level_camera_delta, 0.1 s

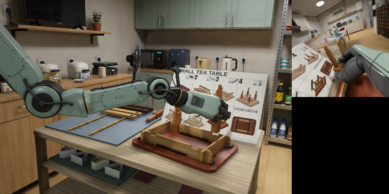R 264 245 845, 53 55 65, 79 -3 -62, 21, tips 19 37 148, 31 77 150, 8 77 149, -13 52 68. Base. Camera 381, 0 22 98, 100 -2 0

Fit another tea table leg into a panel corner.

R499505501500500499486t501514496i499491497m500495498r500500500 B500500500
